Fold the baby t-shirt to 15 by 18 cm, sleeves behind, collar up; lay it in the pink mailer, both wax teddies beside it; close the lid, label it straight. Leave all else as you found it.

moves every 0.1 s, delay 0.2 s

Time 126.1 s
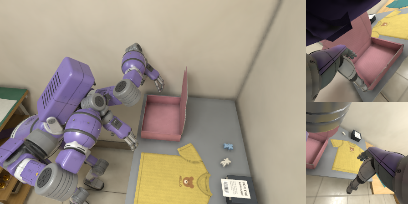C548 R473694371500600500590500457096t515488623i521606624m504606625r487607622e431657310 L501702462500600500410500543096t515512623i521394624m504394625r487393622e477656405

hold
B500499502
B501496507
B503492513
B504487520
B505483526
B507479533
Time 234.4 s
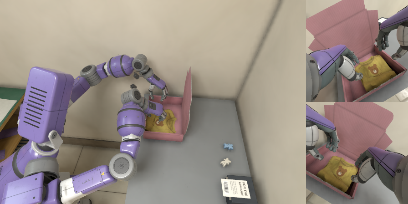C548 R507709416501598521600499499037t515521624i521572625m504573625r487573622e477683334 L510708446497598480402500518035t515478624i521428625m504428625r487428621e419687468

hold
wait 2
R502502501499498500500t500499500i500501500m500501500r500502500 L504502503501500500500
R504504501498496500500t500497500i500503500m500503500r500503500 L509505507503500500500
R506507502498494499500i500503500m500503500r500504500 L514510511505500499500
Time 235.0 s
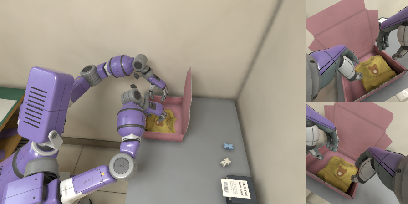C548 R507709416501598521600499499037t515521624i521572625m504573625r487573622e477683334 L511708446497598480402500518035t515478624i521428625m504428625r487428621e420687467

R507509502498493498500 L518512513506499499500
R507511502497492498500t500496500i500503500m500504500r500504500 L518514513506499499500
R507513502496492499500t501497500m500502500r501502500 L517515512507499498500
R506514503497492499500t501495500i500505500m500505500r501504500 L516516511507499498500
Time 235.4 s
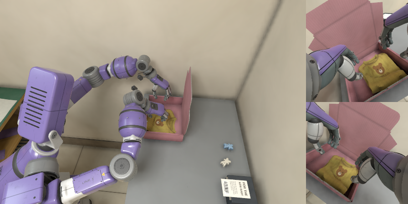C548 R509711417501598518600498507042t514519624i521575625m504575625r487576622e477684334 L516712450497599486402500518035t515478624i521428625m504428625r487428621e424687465

R505514503497492498500t500498500i500502500m500502500r500502500 L514516509507500499500
R505515502497493498500t500495500i500505500m500505500r500505500 L512518508506500499500
R505516502498494499500t500498500i500502500m500502500r500502500 L511519507505499499500
R505517502t500494500i500506500m500505500r500506500 L510519506
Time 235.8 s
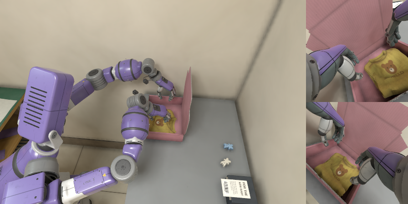C548 R512717418501599513598497519051t515514624i521579625m504580625r488580622e478687333 L523719455499600496401500517035t515478624i521428625m504427625r487428621e429689461

R504518502500499500500t500498500i500502500m500502500r500502500 L509521505
R503520502t500494500i500506500m500506500r500506500 L507523505e505507497
R502521501t500498500i500501500m500502500r500501500 L505523503
R501523500t500495500i500504500m500504500r500504500 L502523502
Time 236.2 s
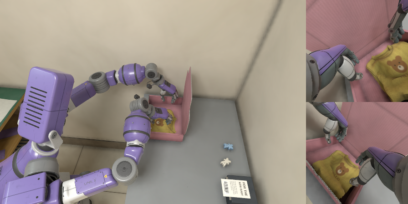C548 R514724419501599511597496525060t515510624i521584625m504584625r488585622e478691333 L527727458500600500401500516035t515478624i521428625m504427625r487428621e432692458

R500522500t500498500i500502500r500502500 L501522500
R500522500t500497500i500503500r500503500 L500521500
R500520500m500501500 L500518500
R500516500 L500513500
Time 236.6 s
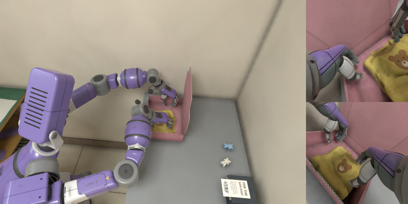C548 R514734419501599511597496525067t515506624i521588625m504588625r488588622e478697333 L529737459500600500401500516035t515478624i521428625m504427625r487428621e432696458

R500511500e500502499 L500509500
R500505500 L499505500
R500501500
L500500500
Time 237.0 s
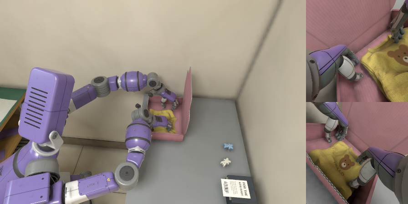C548 R514741419501599511597496525070t515505624i521589625m504589625r488590622e478701333 L529743459500600500401500516035t515478624i521428625m504427625r487428621e432699458

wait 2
L500500500
R500501500 L500501500
hold
R500502500 L500502500
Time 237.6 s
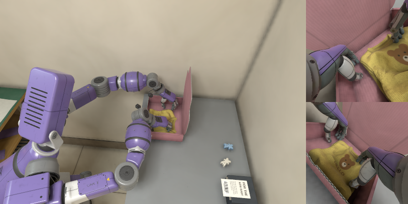C548 R514741419501599511597496525070t515504624i521589625m504589625r488590622e478701332 L529744459500600500401500516035t515478624i521428625m504427625r487428621e432700459

hold
L500501500
L500501500
R500501500 L500502500
hold
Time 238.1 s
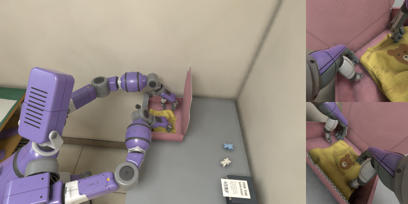C548 R514742419501599511597496525070t515504624i521589625m504589625r488590622e478701332 L529744459500600500401500516035t515478624i521428625m504427625r487428621e432700459

L500502500
R501501500
R502501500
R503501499 Li500501500
R503501499 Lt501501500
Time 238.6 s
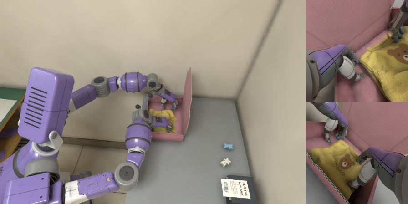C548 R514742419501599511597496525070t515504624i521589625m504589625r488590622e478701332 L529745459500600500401500516035t515478624i521428625m504428625r487428621e432700459

R503501499
R503501499
R503501499t500501500 L500501500
R503501499 Li499501500
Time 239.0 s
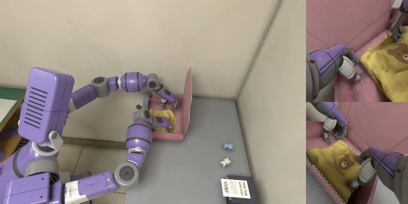C548 R515742419501599511597496525070t515504624i521589625m504589625r488590622e478701332 L529745459500600500401500516036t515478624i521428625m504428625r487428621e432700459

R503501499 Lt501500501
R503501499 L500502500
R502501499
R502502499 L500502500
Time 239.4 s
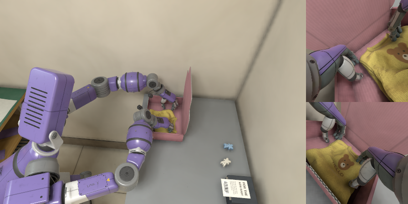C548 R517742418501599511597496525070t515504624i521589625m504589625r488590622e479701332 L529745459500600500401500516036t515479624i521428625m504428625r487428621e432700459

R502502499t499502500 Lt500501500i501499500
hold
hold
Rt498502501 L500501500
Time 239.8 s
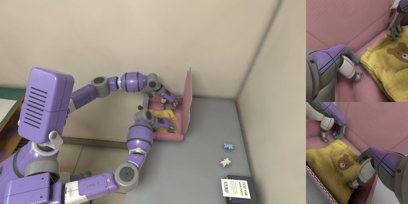C548 R517743418501599511597496525071t516503624i521589625m504589625r488590622e479702332 L529744459500600500401500516035t515478625i520429625m504428625r487428621e432700458

hold
Rt498503501
Rt498503500
Rt499503500i500498500m500499500r500495500
Rt500508500i500494500m500497500r500494500 Lt500502500
Rt500514500i500491500m500495500
Rr500496500
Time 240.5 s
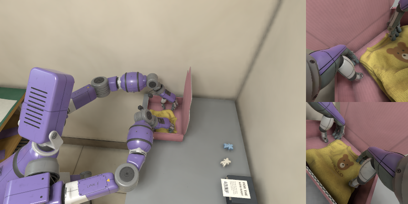C548 R517743418501599511597497525069t516504625i521588625m504588625r488588622e479701332 L528744459500600500401500516035t515478625i521428625m504428625r487428621e432700459

Rt500508500m500496500r500495500
Rt500504499i500497500m500495500r500493500
Ri500497500m500495500r500492500
Rt499502499m500496500
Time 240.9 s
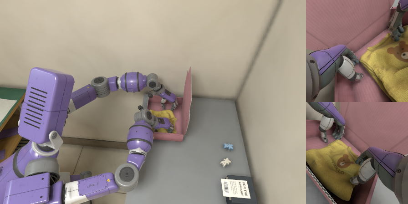C548 R517743418501599511597497525053t516514625i521580625m504583625r488582622e479701332 L528745459500600500401500516036t515478624i521428625m504428625r487428621e432700459

Ri500498500m500496500r500495499
Ri500498500
Rr500497500
Rm500498500
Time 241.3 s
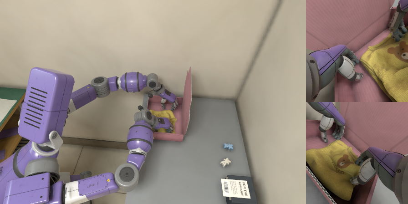C548 R517743418501599511597496525048t516515624i521578625m504578625r488574622e479701332 L528745459500600500401500516036t515478624i521428625m504428625r487428621e432700459

Ri500499500r500498500
Rr500498500
Ri500499500
Rm500499500
Rr500499500
hold
hold
Rr500499500
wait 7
Lt500501500
hold
hold
hold
L499501500t501500500i500501500m500501500
L497500499t500501500i500499500m501500500r500501500
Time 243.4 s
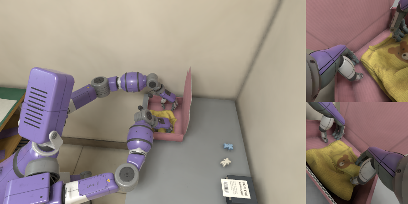C548 R517743418501599511597496525046t516515624i521576625m504575625r488570622e479702332 L528745459500600500401500516036t515478624i521428625m504428625r487428621e432700459

L495500498t500495499i500503500m500501500
L493499496500501499500t501489498i500506499m500503499
L495499494t501485497i499508499m500504499
L498500493500500500500t500503501i500499500m500501500
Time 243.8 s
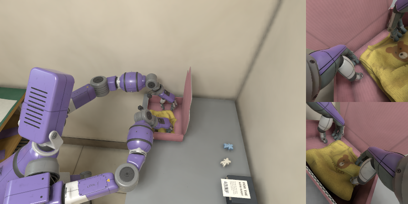C548 R517743418501599511597496525046t516515624i521576625m504575625r488570622e479702332 L527744459500600500401500516033t515477624i521429625m504428625r487428621e430700460

L499500492i500496501m500499501
L499500491
L499500491
L499500492
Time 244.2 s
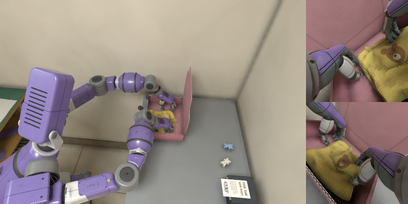C548 R517743418501599511597496525046t516515624i521576625m504575625r488570622e479702332 L526744455501600500401500517030t515475624i521430625m504430625r487429621e428700462

L499500492
L499500492
L499500491
L499500491
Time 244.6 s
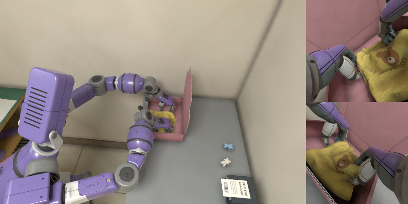C548 R517743418501599511597496525046t515515624i521576625m504575625r488570622e479702332 L525744452501600500401501517032t515477624i521429625m504430625r487429621e428700462

L499500492
L499500494
L500501495
L500501497
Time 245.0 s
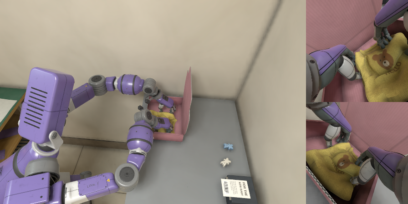C548 R517743418501599511597496525046t515515624i521576625m504575625r488570622e479702332 L525744448501600500401501517032t515477624i521429625m504430625r487429621e427700462

hold
L500500500
hold
hold
hold
hold
Lt500501500
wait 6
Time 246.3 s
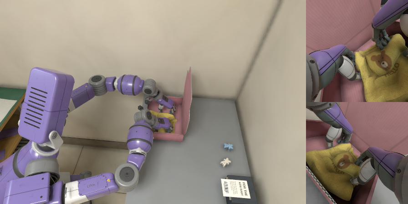C548 R517743418501599511597496525046t515515624i521576625m504575625r488570622e479702332 L525744447501600500401500517033t514477624i521429625m504430625r487429621e427700462

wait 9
Lt499500500
hold
hold
L500500501t501500500
Rt500501500i500501500m500502500r500504500 L500500503t501500500
Rt500499500i500504500m500505500r500509500 L500500505
Rm500504500r500509500 L500500506
R500500500t499496500i500506500m500506500r500510500 L501500506
Rt499498501i500502500m500502500r500504500 L501500505
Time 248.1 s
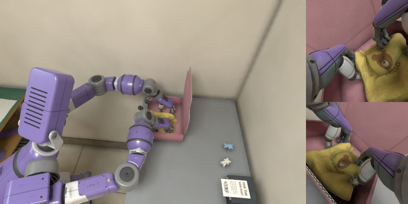C548 R517743418501599511597496525048t516514624i521577625m504577625r488574622e479702332 L525744448501600500401500517033t515477624i521429625m504430625r487429621e427701462

Rt499493500i500506500m500506500r500506500 L500499504
Rt499496500i500502500m500502500r500501500 L499497504
R500500500t499490500i500506500m500506500r500506500 L499494505
Rt499494500i500502500m500502500r500502500 L499491504
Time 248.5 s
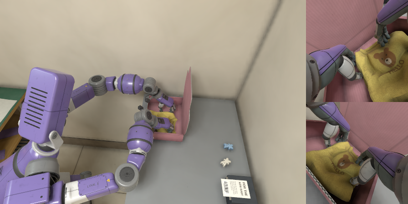C548 R517743418501599511597496525055t515512625i521582626m504582625r488582622e479701332 L525744450500600500401500517033t515477624i521429625m504430625r487429621e427701462

R500498500t500490500i500505500m500505500r500506500 L499488504
R499494500 L498485504
R498486499t500494499 L496480504
R496477497t500499500 L495475504e497486503
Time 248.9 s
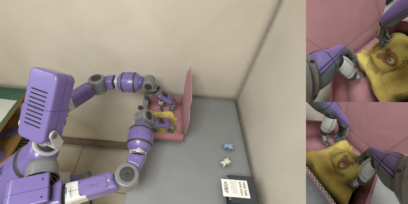C548 R517742418501599511597496525067t515505625i521586626m504586625r488587622e479701332 L524740452501600500401501517033t515477624i521429625m504430625r487429621e427699463

R494471496t500503500 L494473504
R494470495t500504500 L493473504
R492470495498501500500t500504500 L491474505500499500500
R490473495496503500500 L490475505500498500500
